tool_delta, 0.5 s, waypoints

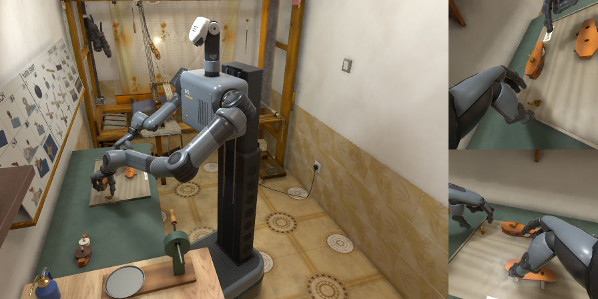R -491 769 1318, 14 87 -48, -98 6 -18, 53, tips 17 -1 124, 28 94 125, 6 43 74, -13 40 67. L -518 811 1123, 1 100 -1, 89 -1 -45, 55, tips 17 -11 124, 27 -83 124, 6 -83 124, -13 -40 67. Base. Camera 872, 1 47 88, 100 -2 0

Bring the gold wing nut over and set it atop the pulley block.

R422486487498500505499t500500500i500500500m500500500r500500500 L499501502501500500501t500500500i500501500m500500500r500500500
